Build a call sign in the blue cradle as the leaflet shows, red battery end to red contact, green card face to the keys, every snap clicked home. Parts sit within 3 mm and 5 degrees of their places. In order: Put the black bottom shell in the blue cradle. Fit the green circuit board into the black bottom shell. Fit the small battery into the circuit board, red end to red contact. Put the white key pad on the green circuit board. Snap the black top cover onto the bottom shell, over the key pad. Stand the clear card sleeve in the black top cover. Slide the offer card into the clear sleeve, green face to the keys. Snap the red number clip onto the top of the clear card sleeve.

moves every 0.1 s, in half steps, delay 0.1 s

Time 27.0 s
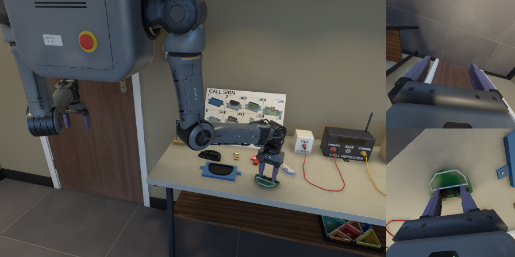C525 R580660469500600500418500557038e502585427 L358633533500600500401500515094e376586445

hold
hold
R500500500500500500492
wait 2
R500482500
R495466504500496500500
R468470514500484500500
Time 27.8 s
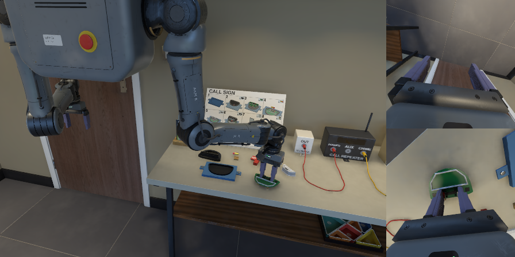C525 R580659469500600500418500557036e502585427 L358633533500600500401500515094e376586445

R434482527499470502500
R406494536499458502500
R394502543500456500500
R389508546502470501500
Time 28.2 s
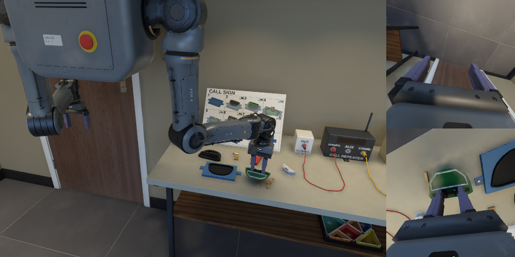C525 R567654475500600499408500538036e495586422 L358633533500600500401500515094e376586445

R391508548502488501500
R397506545
R407504537
R432504528
